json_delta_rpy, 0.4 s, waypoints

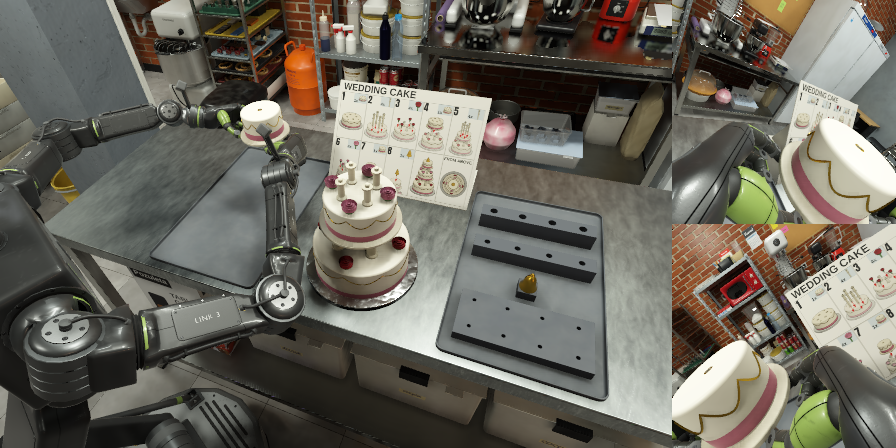R 643 105 208, 9 93 -34, 100 -8 3, 26, tips 15 18 124, 15 75 126, 6 43 72, -10 41 64, -21 39 58. L 638 207 210, 20 -92 -35, -98 -21 -2, 37, tips 14 -11 124, 15 -82 125, 6 -44 72, -10 -41 64, -22 -40 58. Base. Camera 145 -713 826, 45 55 -70, 73 -68 -7

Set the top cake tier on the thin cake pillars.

{"right": {"position": {"x": -6.3, "y": -67.3, "z": 58.9}, "rotation": {"roll": 0.1, "pitch": -0.4, "yaw": 0.0}, "grip": 0.25, "thumb": {"thumb_x": 0.5, "thumb_y": 0.4, "thumb_z": 0.0}, "index": {"index_x": 0.0, "index_y": -1.9, "index_z": -0.9}, "middle": {"middle_x": 0.0, "middle_y": 0.0, "middle_z": 1.0}, "ring": {"ring_x": 0.0, "ring_y": 0.0, "ring_z": 1.0}, "little": {"little_x": 0.3, "little_y": 0.0, "little_z": 0.1}}, "left": {"position": {"x": -4.3, "y": -66.9, "z": 59.3}, "rotation": {"roll": 0.0, "pitch": 0.0, "yaw": -0.5}, "thumb": {"thumb_x": 1.5, "thumb_y": 0.0, "thumb_z": 0.1}, "index": {"index_x": 0.2, "index_y": -0.1, "index_z": 0.0}, "middle": {"middle_x": 0.0, "middle_y": 0.0, "middle_z": 0.1}, "ring": {"ring_x": 0.0, "ring_y": 1.0, "ring_z": 1.0}, "little": {"little_x": 0.3, "little_y": 0.0, "little_z": 0.1}}, "base": {"forward": 0.0, "left": 0.1, "turn_left": 0.0}}
